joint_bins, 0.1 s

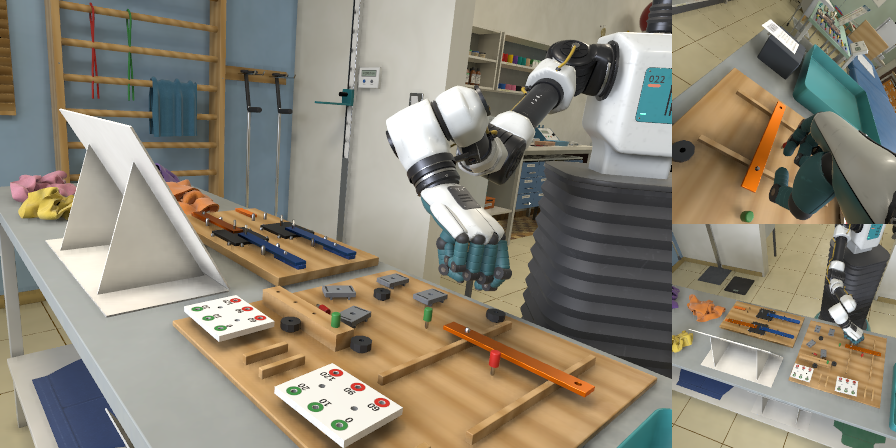R joints 49 29 60 54 -89 -57, 599 -392 88, 2 1 -100, 67 74 2, 7, tips 17 31 106, 18 63 108, 6 44 74, -10 40 66, -21 39 60. Torso joints 332. Base. Camera 1232 -463 315, -96 -17 -24, -19 98 7

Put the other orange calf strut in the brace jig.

129 127 122 128 130 123 19 128 128 128 128 128 128 128 128 128 128 128 128 128 128 128 128 128 128 128
